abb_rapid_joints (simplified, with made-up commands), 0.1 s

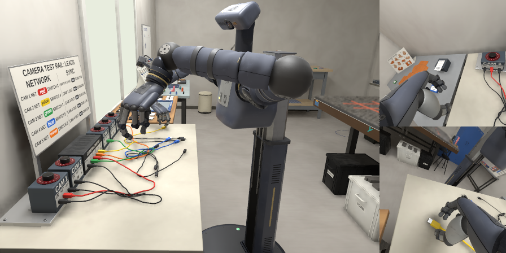R joints 99 82 -128 81 -63 93 38, 311 -531 36, -5 -5 -100, -71 70 0, 30, tips 15 24 124, 23 69 125, 6 69 125, -10 40 66, -21 39 59. L joints 137 70 -122 119 -107 85 -98, 497 362 298, 4 -6 -100, -82 -58 0, 34, tips 15 -23 124, 24 -71 125, 7 -72 125, -10 -40 66, -22 -39 60. Torso joints 675. Base. Camera 512 1080 544, -21 -93 -31, -98 22 1
T_ROB_R: MoveAbsJ [99.4,82.0,-128.1,81.1,-62.9,93.1,38.2], v10, fine, tool0;
T_ROB_R: g_MoveTo 30.2;
T_ROB_R: Set_thumb [14.8,24.0,124.1];
T_ROB_R: Set_index [23.2,69.3,125.3];
T_ROB_R: Set_middle [6.2,68.9,125.3];
T_ROB_R: Set_ring [-9.9,40.1,66.1];
T_ROB_R: Set_little [-21.2,39.2,59.3];
T_ROB_L: MoveAbsJ [136.9,70.4,-121.8,119.0,-106.8,84.6,-98.2], v10, fine, tool0;
T_ROB_L: g_MoveTo 33.9;
T_ROB_L: Set_thumb [15.1,-22.6,124.4];
T_ROB_L: Set_index [23.6,-71.3,125.0];
T_ROB_L: Set_middle [6.6,-71.7,125.5];
T_ROB_L: Set_ring [-9.8,-39.9,65.8];
T_ROB_L: Set_little [-21.5,-39.2,59.7];
Set_torso [675.3];
Set_base [0.0,0.0,0.0];

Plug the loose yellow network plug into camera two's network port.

T_ROB_R: MoveAbsJ [91.8,81.4,-122.2,79.9,-63.2,91.7,37.3], v400, fine, tool0;
T_ROB_R: g_MoveTo 23.3;
T_ROB_R: Set_thumb [14.8,27.9,124.1];
T_ROB_R: Set_index [23.2,64.9,125.3];
T_ROB_R: Set_middle [6.2,65.0,125.3];
T_ROB_R: Set_ring [-10.0,40.2,65.8];
T_ROB_R: Set_little [-21.2,39.2,58.9];
T_ROB_L: g_MoveTo 33.6;
T_ROB_L: Set_thumb [14.7,-22.9,124.2];
T_ROB_L: Set_index [23.6,-71.4,125.0];
T_ROB_L: Set_ring [-9.9,-39.8,65.7];
T_ROB_L: Set_little [-21.3,-39.2,59.7];
